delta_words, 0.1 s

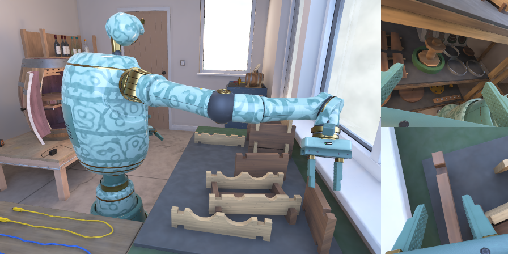R 356 326 543, -11 88 -45, -97 0 23, 49. L -210 498 1321, 69 36 -62, -60 -20 -78, 110. Base. Camera 487, 0 30 95, 100 -1 0

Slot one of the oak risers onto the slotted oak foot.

R right 0 tipaway 0 L right 0 B500500500
